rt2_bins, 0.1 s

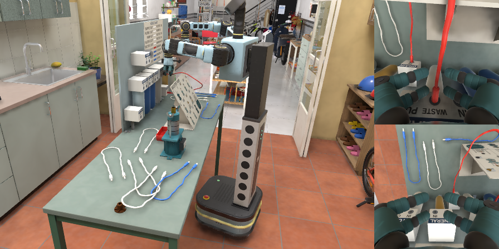R 527 -245 342, -2 -1 -100, -26 97 0, 22, tips 19 -19 109, 19 20 109, -19 20 109, -19 -19 109. L 541 -23 234, 0 0 -100, -33 94 0, 23, tips 19 20 109, 19 -20 109, -19 -20 110, -19 20 109. Base. Camera -463 1687 722, 41 -82 -40, -89 -45 3

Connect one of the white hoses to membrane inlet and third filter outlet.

0 128 128 128 128 128 128 204 128 128 128 128 128 128 128 128 128 128 128 128 123 127 135 128 128 128 204 128 128 128 128 128 128 128 128 128 128 128 128 128 128 128
